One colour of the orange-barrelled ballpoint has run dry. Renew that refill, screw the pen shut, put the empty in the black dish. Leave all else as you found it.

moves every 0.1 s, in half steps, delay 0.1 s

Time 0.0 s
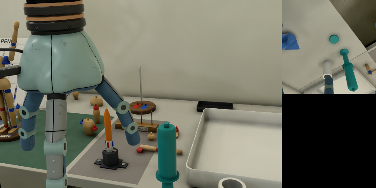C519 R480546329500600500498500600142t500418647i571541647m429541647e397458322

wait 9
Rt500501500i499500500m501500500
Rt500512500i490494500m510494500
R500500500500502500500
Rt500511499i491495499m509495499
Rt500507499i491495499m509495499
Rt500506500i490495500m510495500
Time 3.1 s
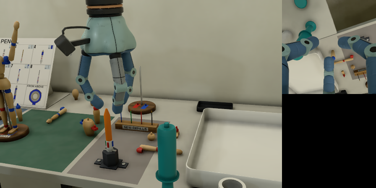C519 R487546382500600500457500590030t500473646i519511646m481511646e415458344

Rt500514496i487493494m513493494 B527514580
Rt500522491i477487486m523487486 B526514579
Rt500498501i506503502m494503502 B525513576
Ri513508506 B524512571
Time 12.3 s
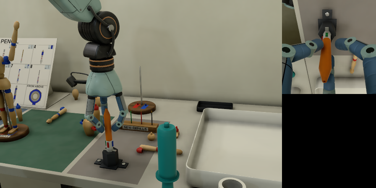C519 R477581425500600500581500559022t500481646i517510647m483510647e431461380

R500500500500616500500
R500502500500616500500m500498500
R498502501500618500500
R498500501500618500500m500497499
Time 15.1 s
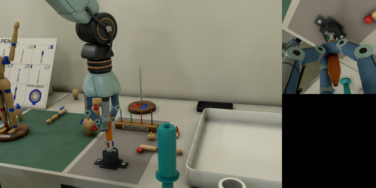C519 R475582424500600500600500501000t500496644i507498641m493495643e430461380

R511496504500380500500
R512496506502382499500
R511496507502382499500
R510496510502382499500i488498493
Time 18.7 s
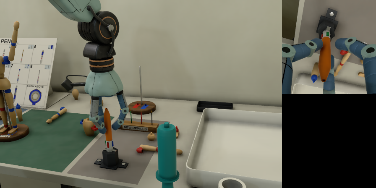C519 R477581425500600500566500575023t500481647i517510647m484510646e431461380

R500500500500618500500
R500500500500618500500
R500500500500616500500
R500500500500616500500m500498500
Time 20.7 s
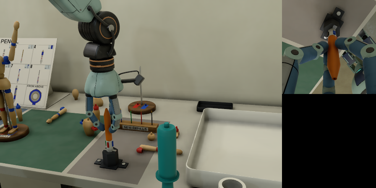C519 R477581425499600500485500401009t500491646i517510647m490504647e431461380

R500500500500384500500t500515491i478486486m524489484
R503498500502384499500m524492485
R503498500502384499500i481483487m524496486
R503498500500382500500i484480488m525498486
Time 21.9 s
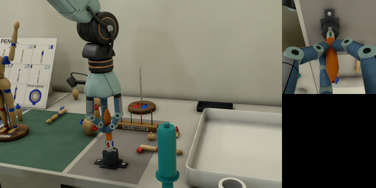C519 R476581423499600500570501571004t500493645i511499642m489497645e430461379

R505498516502384499500i487503495m523496486
R504498517502384499500
R505496516502382499500
R505496516502382499500
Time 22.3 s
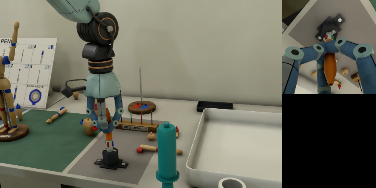C519 R476582423499600500480500598004t500492645i508496640m492490642e430461379

R504498517502382499500
R502498519503382500500
R500498518503382500500
R495498517502382499500
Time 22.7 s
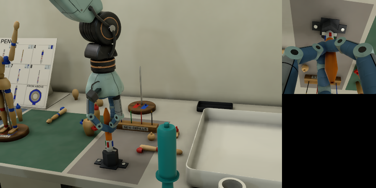C519 R478581423499600500418499557005t500491646i509495641m493491642e431461379

R492498512502382499500t500512493i489502496m513497492
R489498509500382500500t500504498i497502499m506500498
R489500506500390500500t500498500i501502500m500500499
R490500503500432500500t500496500i503504501m499502500
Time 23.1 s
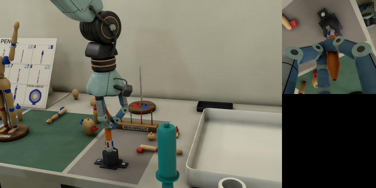C519 R478581425500600500404500473008t500491646i510492640m490491643e431461380

R493500501500476500500t500495500i504506501m499503500
Rt500493500i508513503m493508501
Rt500493501i510516505m495513503
Ri508522506m496513503
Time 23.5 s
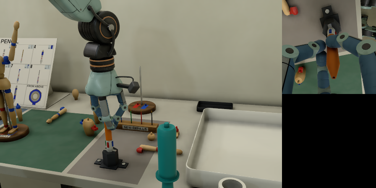C519 R477581425500600500411500454017t500484646i518496642m485495644e431461380

Ri506520504m499511502
R500500500500504500500i499508502m500507501
R500500500500538500500i494497501
R500500500500582500500i493494500
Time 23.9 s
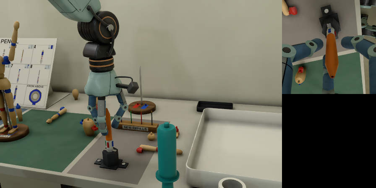C519 R477581425500600500409500458028t500481647i523516647m483508646e430461379

R500500500500604500500
R500500500500610500500m500501500
R497500500500612500500i499499500
R497498500500610500500
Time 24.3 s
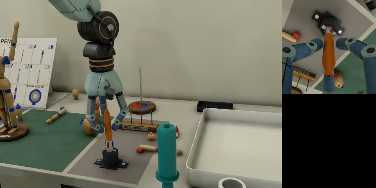C519 R477581425500600500406500534023t500481647i518511647m484509646e430461379

R500498500500610500500
R500500500501610502500
R500500500501612502500t500501499
R499500498498612501500t500502499
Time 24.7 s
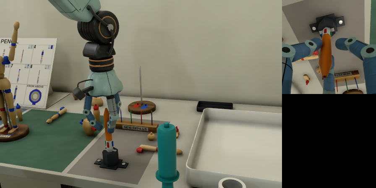C519 R477581425500600501462499592024t500479647i517510647m484510646e430461379

R498500501498610501500
R498500501500612500500
R500500500500612500500
R500500500500612500500
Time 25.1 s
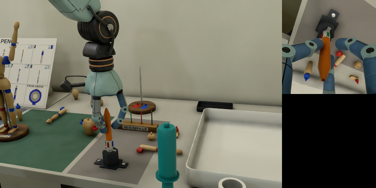C519 R476581425500600500543500590023t500481646i517510647m484510646e430461379

R500500500500610500500
R500500500500610500500t500499500
R500500500500612500500
R500500500500612500500m499498500
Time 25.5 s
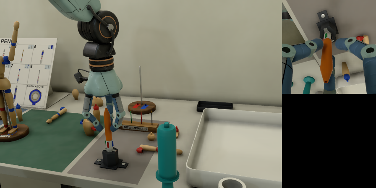C519 R476581425500600500596500529023t500481646i517510647m484512646e430461379

R499500498500612500500
R499500498500610500500m500496500
R500500500500612500500
R500500500500612500500m501498500
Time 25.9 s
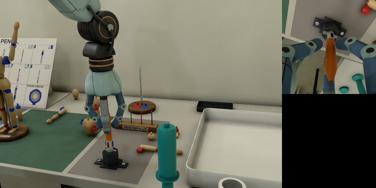C519 R476581425500600500580501440024t500480646i517510647m482509647e430461379

R500500500500612500500m501500500
R500500500500612500500t500503500i496498500m504499500
R500500500500610500500t500505500i495497500m505498500
R500500500500608500500m505498500
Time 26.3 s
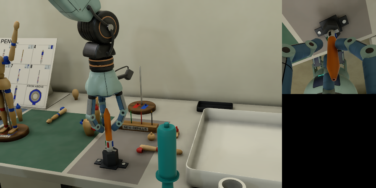C519 R476581425500600501519501402020t500481646i516510647m484508647e430461379

R500500500500574500500t500505500i499500499m505498500
R498500501500530500500t500505500m505497500
Rt500505500m501500499
Rt500505500m500500499
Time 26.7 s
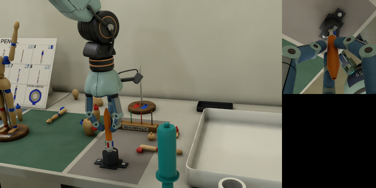C519 R477581425500600501475501403014t500488647i518508648m489506648e430461379

Rt500505500
R499500498500496500500t500505500
R499500498500464500500t500506496i488495494m510494495
R499500498500422500500t500515490i476488486m521488486
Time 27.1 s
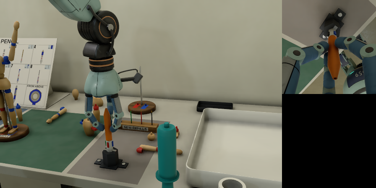C519 R477581425500600501486501401011t500492647i518508647m489506646e430461379

R499500498500396500500t500523483i467483476m530483476
R500498500500390500500
R502498499500390500500i470483478m529488478
R502498499500392500500t500519486i473480478m525493481
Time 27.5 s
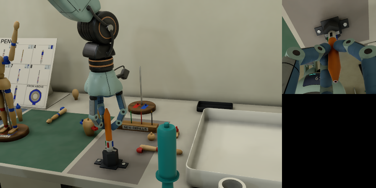C519 R476581425500600501561501421000t500496644i511507644m494496642e430461380

R501496494500392500500t500519487i476484481m524494482
R503496495500392500500i479492485m525494482
R505498496500392500500
R506498498500392500500t500494503i502506506m501509505
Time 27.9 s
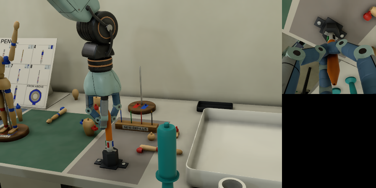C519 R475581425499600500598501480000t500496644i507500641m493494642e430461379

R507498499502392499500m502509505
R508498501502390499500i501504504m503509504
R508498504500390500500t500505498i494499497m510507498
R507500505500390500500t500516491i482492487m522501488
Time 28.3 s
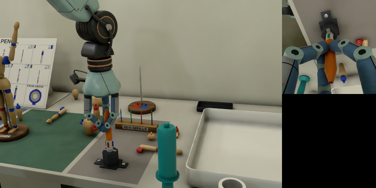C519 R476581424499600500582500557006t500490647i510504647m490492645e430461379

R507500505502390499500t500524484i473486477m532496477
R506498508502390499500t500524484
R509498511502388499500i475488480
R509498514502390499500m530498479
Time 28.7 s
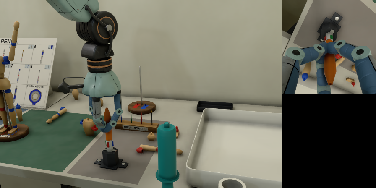C519 R475581423499600500514500599001t500493645i505498642m492489642e430461379

R507496515502392499500
R505498516502390499500
R502498519502390499500
R501498520503388497500
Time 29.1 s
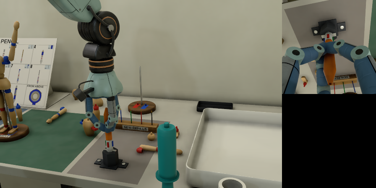C519 R477581422499600499431500572002t500493645i505497642m492489642e430461379

R499498521504388499500
R496498521503390500500
R492496519500392500500
R486494514500394500500
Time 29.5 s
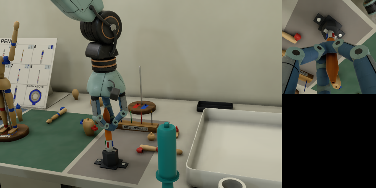C519 R478581423500600500400500509002t500493645i506495642m492489642e431461379

R484494508501426502500
R486496501501470502500t500523485
hold
R487496497
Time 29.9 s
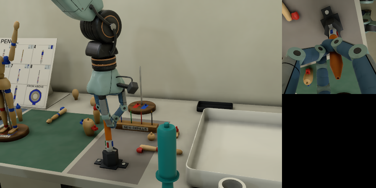C519 R478581425500600501406500465003t500495645i507492642m492489643e431461379

Ri475495482m531496479
R486498496t500516489i480498486m526498484
R486500496t500501497i493505496m511507495
Rt500488501i507513503m495516502
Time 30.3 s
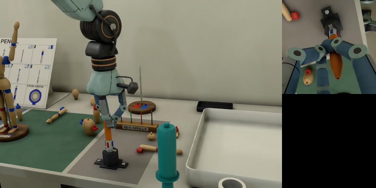C519 R478581425500600501406500465004t500495645i507492642m491489643e431461379

Rt500486502i511516505m491518504
Ri512520506
R493500498i508521505m496510502
Ri504516503
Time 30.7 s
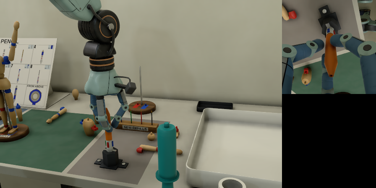C519 R476581425499600501406500466021t500482646i520505646m484506646e430461379

R500500503500504500500i499506500
R500500500500538500500i496498499
R500500500500584500500
R500500500500608500500i497496499
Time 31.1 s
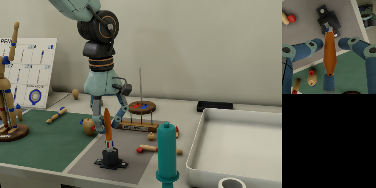C519 R476581425500600501401500486025t500481647i519513647m483509646e430461379

R500500500500612500500
R500500500498616501500
R500500500498616501500
R500500500500614500500
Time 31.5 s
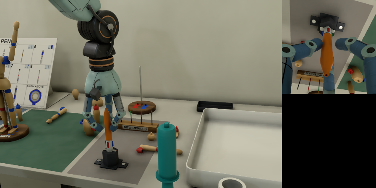C519 R476581425499600500424499565023t500480647i517510646m483509646e430461379

R499500498500614500500
R499500498500614500500
R500500500500614500500
R501500502500612500500
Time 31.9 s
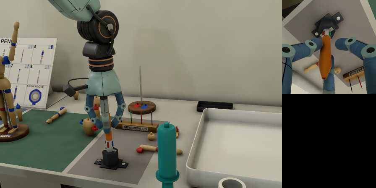C519 R476581425500600500500500600023t500480647i517510646m483509646e430461379

R501500502500612500500t500504499i497498500m503499500
R500500500500614500500t500505500i496498500m504498500
R500500500500612500500t500505500i496498500
R500500500500578500500t500505500i496497500m499500500
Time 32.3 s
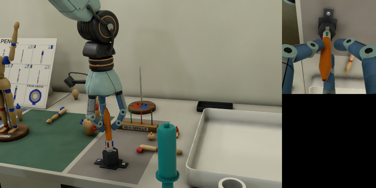C519 R477581425500600500575500567018t500484647i515509647m485510647e430461379

R499500498500532500500t500499500i496497500
Ri496497500
Ri496498500
Ri495498500
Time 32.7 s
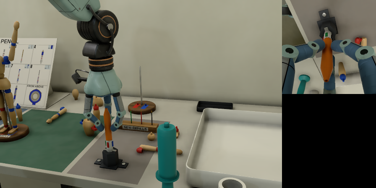C519 R476581425500600500588500547016t500484647i510506647m484511647e430461379

Ri495498500
Rt500501500i499499500
R500500500500496500500t500510496i489494493m512492494
R500500500500462500500t500519490i478487483m523486486
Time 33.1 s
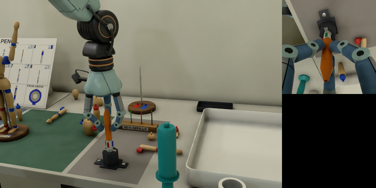C519 R477581425500600500588500548012t500485646i508504647m484510647e430461379

R500500500500416500500t500524485i471483474m530481477
R500500500500392500500t500520488i474486478m527483480
R500498500500386500500t500522486i473488477m528481478
R503498500500388500500i473492479m525480479
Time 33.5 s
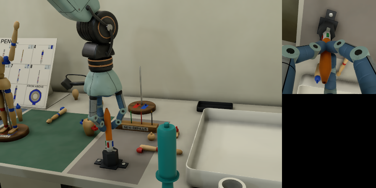C519 R476581425500600500544500590007t500487645i506498644m489511645e430461379

R504498502500384500500i473493479m524479480
R505498503500384500500m523479480
R507498505502386499500
R506498508503386500500i472494479m522478480
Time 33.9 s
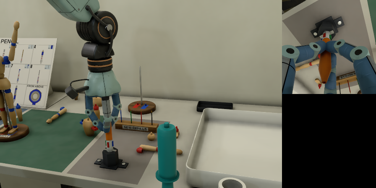C519 R476581424499600499461500592007t500487645i506498644m489510645e430461379

R506498511503388500500
R506498513502386499500i471495479m522478480
R504498515502384499500i473490477m525482479
R503496516502386499500
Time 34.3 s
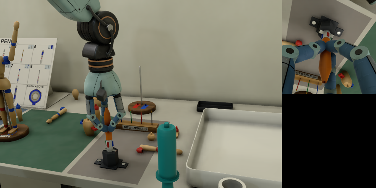C519 R476581423499600499405500532007t500486645i507498644m490510645e430461379

R503494516503388500500
R499494514503422500500i471494478m518480482
Ri472498482m510479488
R495492507500494500500
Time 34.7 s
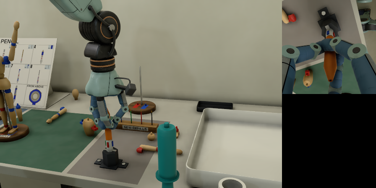C519 R477581424500600500406500467010t500488644i507489641m508513637e430461379

R494492505
Rt500521488i473497481m505481491
R494494505t500516491i478500486m501484494
R494496505t500504498i493508497m489490503
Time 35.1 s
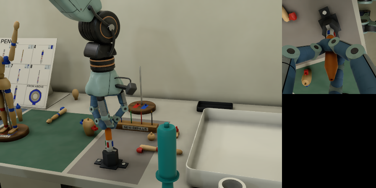C519 R477581424500600500406500466011t500489644i506488642m510513637e430461379

R493498503t500493502i508516504m478497509
Rt500491503i512520505m474499510
Rt500492502i511521505m473498508
Ri506519503m480499505
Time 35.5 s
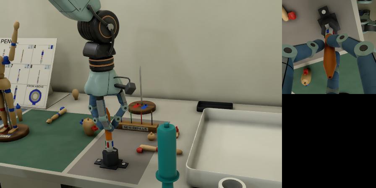C519 R476581425500600500406500466021t500481647i519503646m487512646e430461379

Rt500499500i502513501m493498501
R500500500500504500500i499504500m501498500
R502500499500538500500i496498500
R500500500500584500500t500501500i496495499m503499499
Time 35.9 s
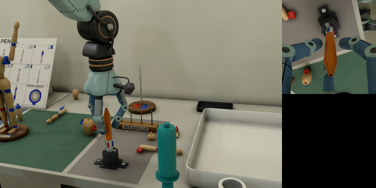C519 R476581425500600500404500470028t500480647i520514647m481510647e430461379

R500500500500608500500m502500499
R500500500500612500500
R500500500500614500500
R500500500500614500500
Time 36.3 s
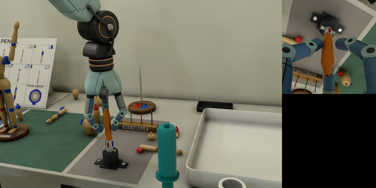C519 R476581425500600500412500547023t500480647i517510646m483510646e430461379

R500500500500614500500
R500500500500614500500t500501499
R500500500500614500500
R498500501500612500500
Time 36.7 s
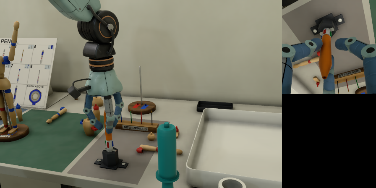C519 R477581425500600500478500598023t500479647i517510646m483510646e430461379

R498500501500614500500t500502499
R500498500500616500500t500501500i497498500m503498500
R500498500500614500500t500499500i496498500m504498500
R500500500500610500500i496498500m504498500
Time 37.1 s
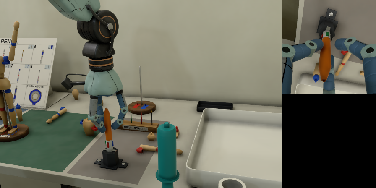C519 R476581425500600500559500580021t500481646i516509646m484509647e430461379

R500502500500576500500t500499500i496498500m499500500
R499500498501530502500i496497500
R499500498i496497500
R499500498500500500500i496497500
